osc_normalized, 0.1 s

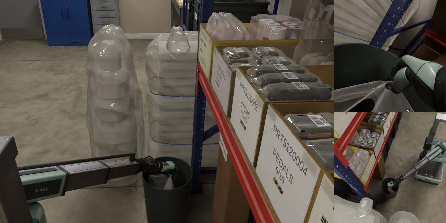R 666 -628 381, 14 -26 -95, 46 -84 30, 0, tips 15 38 123, 22 50 125, 4 46 125, -12 51 121. Camera -704 -510 1550, 88 -6 -48, -7 -100 1

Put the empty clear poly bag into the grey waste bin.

[0.002, -0.001, -0.007, 0.000, 0.000, 0.000, 0.99, -0.003, -0.042, 0.007, 0.000, 0.052, 0.012, -0.001, 0.052, 0.007, 0.000, 0.026, 0.000]
